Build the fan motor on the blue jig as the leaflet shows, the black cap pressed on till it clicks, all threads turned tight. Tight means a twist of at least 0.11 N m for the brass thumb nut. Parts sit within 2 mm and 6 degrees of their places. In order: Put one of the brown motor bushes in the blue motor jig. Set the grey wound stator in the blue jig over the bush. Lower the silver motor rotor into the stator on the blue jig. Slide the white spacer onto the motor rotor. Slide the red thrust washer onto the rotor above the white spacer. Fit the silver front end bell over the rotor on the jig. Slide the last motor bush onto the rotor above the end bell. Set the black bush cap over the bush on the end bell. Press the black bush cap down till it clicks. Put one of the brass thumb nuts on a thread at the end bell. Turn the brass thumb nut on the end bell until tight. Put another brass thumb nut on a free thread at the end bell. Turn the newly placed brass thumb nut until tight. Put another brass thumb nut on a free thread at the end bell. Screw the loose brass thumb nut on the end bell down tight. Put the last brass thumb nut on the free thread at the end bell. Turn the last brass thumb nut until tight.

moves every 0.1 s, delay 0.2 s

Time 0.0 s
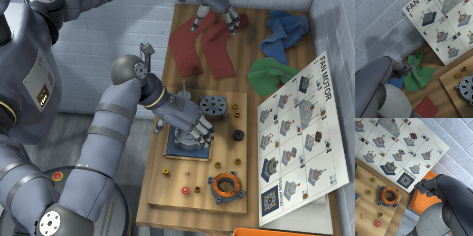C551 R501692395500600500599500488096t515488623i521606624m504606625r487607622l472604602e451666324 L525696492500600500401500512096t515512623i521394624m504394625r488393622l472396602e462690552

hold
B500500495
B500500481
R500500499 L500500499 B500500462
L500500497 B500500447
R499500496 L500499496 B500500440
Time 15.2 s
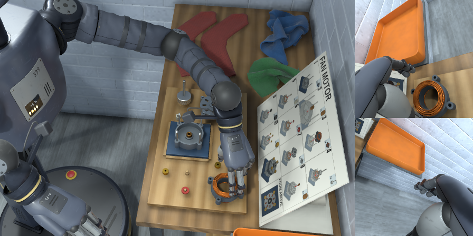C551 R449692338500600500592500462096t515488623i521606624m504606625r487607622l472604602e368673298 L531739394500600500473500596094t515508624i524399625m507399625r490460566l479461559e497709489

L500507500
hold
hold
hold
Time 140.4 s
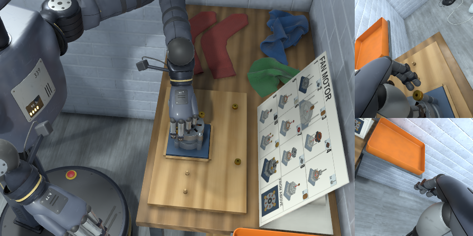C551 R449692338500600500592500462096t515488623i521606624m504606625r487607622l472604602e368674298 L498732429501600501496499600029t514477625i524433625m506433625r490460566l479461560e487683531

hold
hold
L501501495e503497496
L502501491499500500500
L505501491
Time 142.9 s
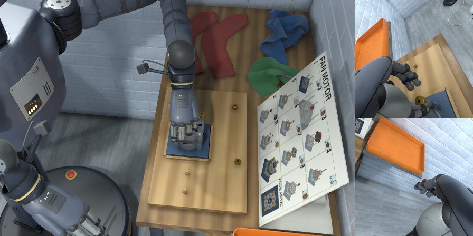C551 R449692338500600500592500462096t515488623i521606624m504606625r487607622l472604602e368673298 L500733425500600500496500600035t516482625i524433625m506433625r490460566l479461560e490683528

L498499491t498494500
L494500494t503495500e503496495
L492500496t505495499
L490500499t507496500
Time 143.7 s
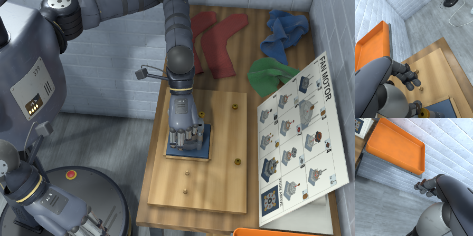C551 R449692337500600500592500462096t515488623i521606624m504606625r487607622l472604602e368673298 L497732421501600500496500600022t511469623i524433625m506433625r490460566l479461560e492682524

L503501510t501506501
L507501508t498507501
L509500506t496508501
L512500503t493508501
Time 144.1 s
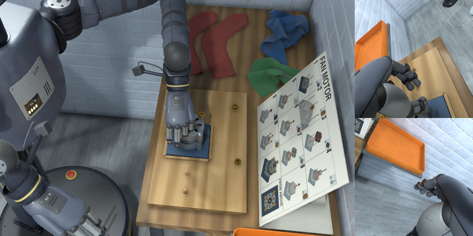C551 R448692338500600500592500461096t515488623i521606624m504606625r487607622l472604602e367673298 L496733424500600500496500600022t522469624i524433625m506433625r490460566l479461560e489683528

L513501499t492506501
L511500494t491501500
L507500491t490495499
L502499489t493492499
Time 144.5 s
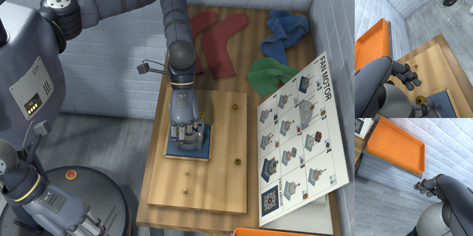C551 R448692338500600500592500462096t515488623i521606624m504606625r487607622l472604602e368673298 L500733425500600500496500600035t519482625i524433625m506433625r490460566l479461560e490683528

L498499490t496490499
L494499493t500492499
L491500496t502494499
L490500499t504497500
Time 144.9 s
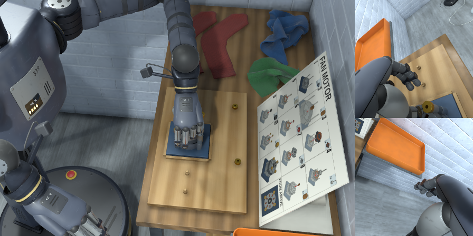C551 R449692338500600500592500462096t515488623i521606624m504606625r487607622l472604602e368673298 L501733422500600500496500600029t510477624i524433625m506433625r490460566l479461560e491683525

L490500502t506499500
L492500506t506502501
L495500509t505504501
L499501510t504506501
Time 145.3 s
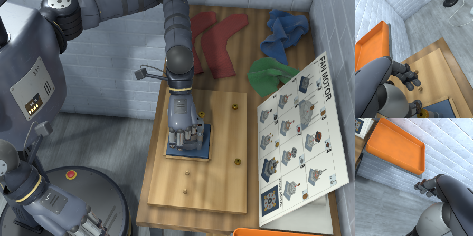C551 R449692337500600500592500462096t515488623i521606624m504606625r487607622l472604602e367673298 L497732421501600500496500600021t511469623i524433625m506433625r490460566l479461560e492683524

L503501510t502509502
L507501509t500511502
L510500506t496512502
L513501503t494512502
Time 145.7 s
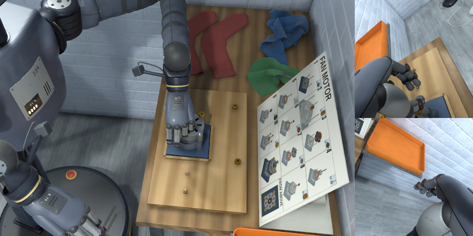C551 R448692337500600500592500461096t515488623i521606624m504606625r487607622l472604602e367673298 L496732424500600500496500600019t521466623i524433625m506433625r490460566l479461560e489683528

L514501499t491510501
L512500495t490505501
L508500492t489497500
L502500490t493494499
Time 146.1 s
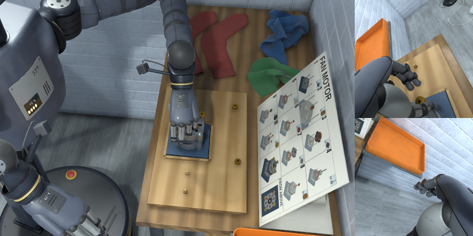C551 R448692338500600500592500462096t515488623i521606624m504606625r487607622l472604602e368673298 L499733425500600500496500600036t519483625i524433625m506433625r490460566l479461560e490683528

L498499490t496492499e505497493
L494499493t500493499
L492499496t503493499
L490500499t505495500
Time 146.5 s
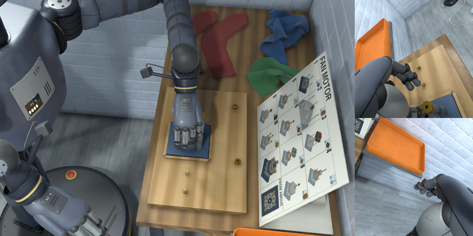C551 R449692338500600500592500462096t515488623i521606624m504606625r487607622l472604602e368673298 L500733421501600500496500600031t509478625i524433625m506433625r490460566l479461560e492683524

L489500502t507496500
L491501506t508499501
L494501509t507503501
L498501510t505505501
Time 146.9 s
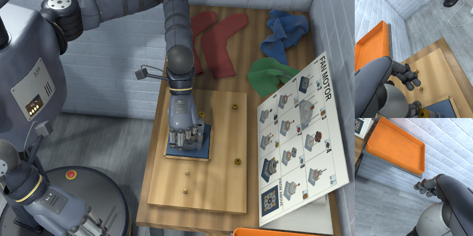C551 R449692337500600500592500462096t515488623i521606624m504606625r487607622l472604602e368673298 L497732421501600500496500600022t510469623i524433625m506433625r490460566l479461560e492682524

L503501511t503508501
L506501511t501510502
L508501511t497512502
L508501510t494512502
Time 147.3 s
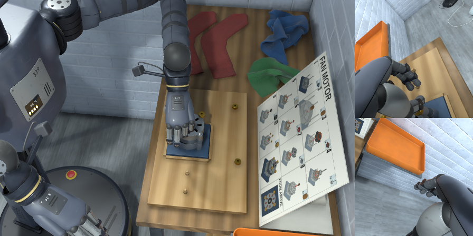C551 R448692337500600500592500461096t515488623i521606624m504606625r487607622l472604602e368673298 L496732424500600500496500600019t521466623i524433625m506433625r490460566l479461560e489683529

L506501509t492510501
L502500505t494503500
L500500503t498497500
Lt500495499
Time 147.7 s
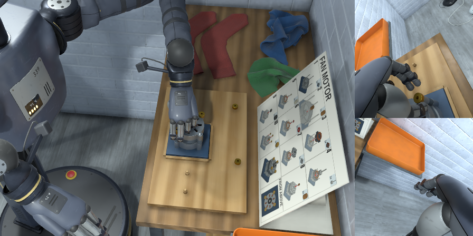C551 R449692338500600500592500462096t515488623i521606624m504606625r487607622l472604602e368673298 L498733428500600500496500600031t517478625i524433625m506433625r490460566l479461560e488683531

hold
hold
Lt500499500
hold
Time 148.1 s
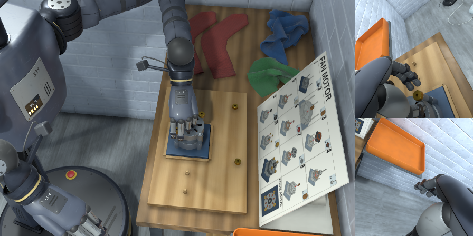C551 R449692338500600500592500462096t515488623i521606624m504606625r487607622l472604602e368673298 L498733429500600500496500600027t515475624i524433625m506433625r490460566l479461560e487683532

L500500496
L501500492
L505500491501501501500
L508500492t500498500
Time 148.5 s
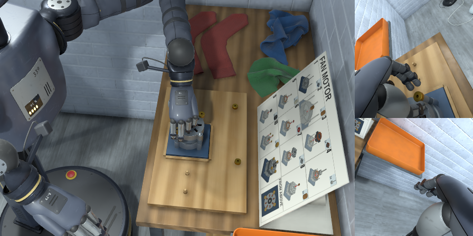C551 R449692338500600500592500462096t515488623i521606624m504606625r487607622l472604602e368673298 L498733427501600500496500600028t515476624i524433625m506433625r490460566l479461560e488683530

L508500491t499495499
L505500490t499492499
L500500490t500491499
L496500491t502491499
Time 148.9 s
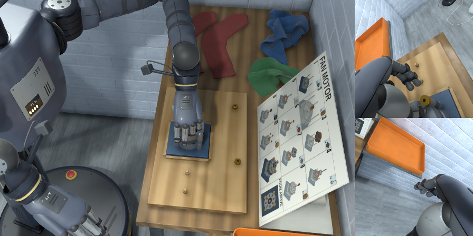C551 R449692338500600500592500462096t515488623i521606624m504606625r487607622l472604602e368673298 L501733424500600501497499600031t513478625i524433625m506433625r490460566l479461560e491683526

L493500493
L491500496t504497500
L490500500e500496500
L490500503t503501500
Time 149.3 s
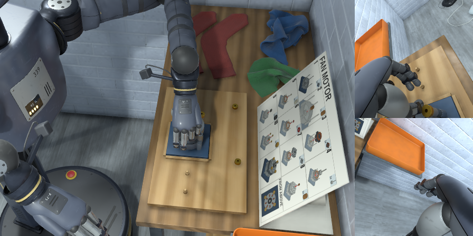C551 R449692338500600500592500461096t515488623i521606624m504606625r487607622l472604602e368673298 L499733421500600501497499600022t514469624i524433625m506433625r490460566l479461560e492683524

L493500506t502503500
L495500508t501505501
L499500509t500506501
L503500509t499508502
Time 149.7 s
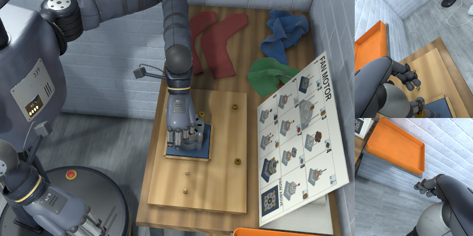C551 R449692337500600500592500461096t515488623i521606624m504606625r487607622l472604602e368673298 L495733422500600501497499600019t517467623i524433625m506433625r490460566l479461560e491682526

L507500508t497510502
L510500506t495511502
L513501503t492511502
L514501499t490508501
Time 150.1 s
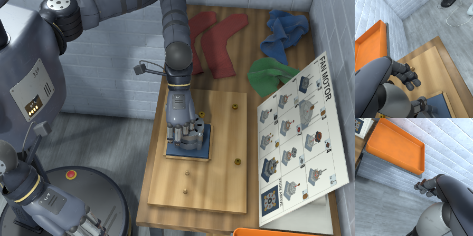C551 R448692338500600500592500462096t515488623i521606624m504606625r487607622l472604602e368673298 L496733425499600501497499600024t523472624i524433625m506433625r490460566l479461560e489682528

L512500495499500499500t489502500
L507500491t492496499
L501500490t496495499
L497499491t501494499
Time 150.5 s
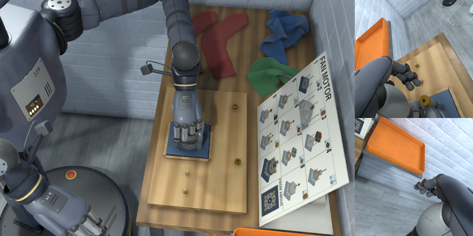C551 R449692338500600500592500462096t515488623i521606624m504606625r487607622l472604602e368673298 L501733424500600500497500600033t513481625i524433625m506433625r490460566l479461560e490683527

L494499494t503494499
L492500496t505494499
L490500499t506496500
L489500502t507498500
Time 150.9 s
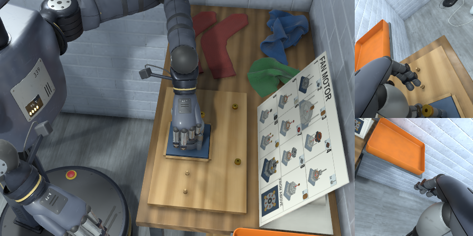C551 R449692338500600500592500462096t515488623i521606624m504606625r487607622l472604602e368673298 L499733421500600500497500600026t510473624i524433625m506433625r490460566l479461560e492683524

L490500506t508501501
L494501509t506503501
L499501510t503505501
L503500511t502508502
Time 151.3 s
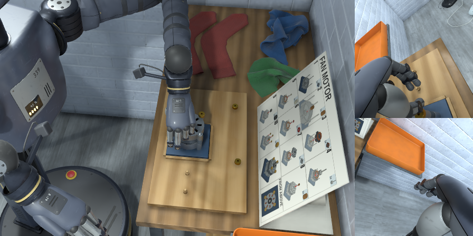C551 R448692337500600500592500461096t515488623i521606624m504606625r487607622l472604602e368673298 L496733422500600500497500600020t516467623i524433625m506433625r490460566l479461560e491683525

L506500511t499509502
L508501510t496510502
L508501509t493510502
L506501509t491509501
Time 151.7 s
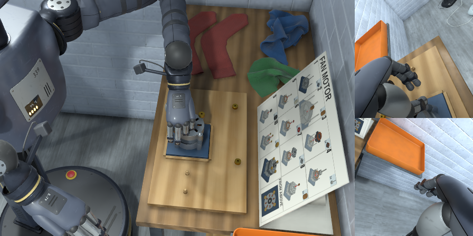C551 R448692337500600500592500462096t515488623i521606624m504606625r487607622l472604602e368673298 L496733426500600500497500600023t523470624i524433625m506433625r490460566l479461560e489683529

L502500506t494502500
L500500503t498497499
Lt500496499
Lt501496499
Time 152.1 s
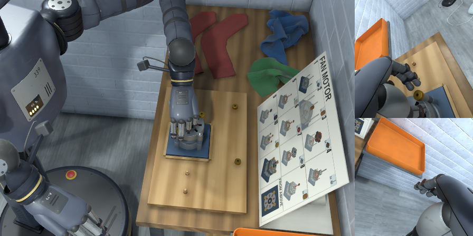C551 R449692338500600500592500462096t515488623i521606624m504606625r487607622l472604602e368673298 L498733429500600500497500600031t514478625i524433625m506433625r490460566l479461560e487683531

hold
hold
L499497501t500497500i500503500m500504500
L499495501500499500500i500501500m500502500
Lt501487497i499506499m500506498r500500498l500500498
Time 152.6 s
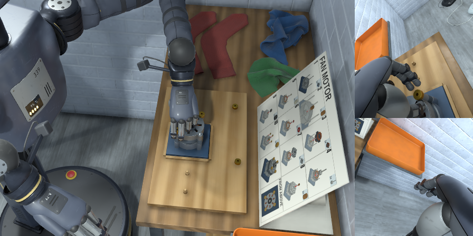C551 R449692338500600500592500462096t515488623i521606624m504606625r487607622l472604602e368673298 L498733429500600500497500600026t515474624i524433625m506433625r490460566l479461560e487683532

L500500500t500499500i499500500m500501500r500501500l500500499
Lt501490497i499505499m500506498r500500498l500500499
Lt501495499m500503500r500500497l500500498
Lt500498500i500502500m500502500
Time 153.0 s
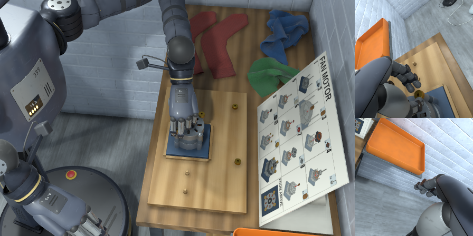C551 R449692338500600500592500462096t515488623i521606624m504606625r487607622l472604602e368673298 L498732429500600500496500600016t515468623i523437625m507437624r490460565l479461559e487683532

Lt500499500r500499498
Lt500498500i500501500m500501500
hold
hold
Lt501496499m500501500
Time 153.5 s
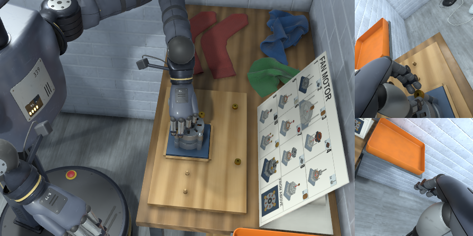C551 R449692338500600500592500462096t515488623i521606624m504606625r487607622l472604602e368673298 L498732429500600500496500600011t515466623i523440624m506441624r490459562l478461557e487683532

hold
Li500501500
hold
hold
Lm500501500
hold
hold
Li500501500
hold
hold
Lm500501500
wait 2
Li500501500
Lt500496499
Lm500501499
hold
Lt500497500
Lt500499500m500500501
L500500500t500501500i500499500m500499501
Lt500502499i500497500m500497500
Lt500502500
Lm500498500
hold
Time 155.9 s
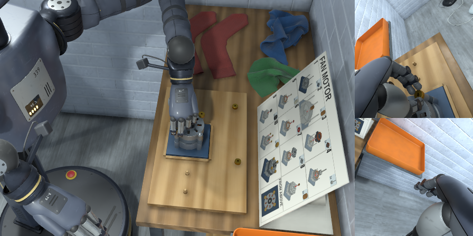C551 R449692338500600500592500462096t515488623i521606624m504606625r487607622l472604602e368673298 L498732429500600500496500600012t515467623i523440625m507441625r490459562l478461557e487683532

L500498500
L500496500m500498500r500500501l500500501e500495500
L500496500t500501500i500499500m500497500r500500502l500500502
L500498500
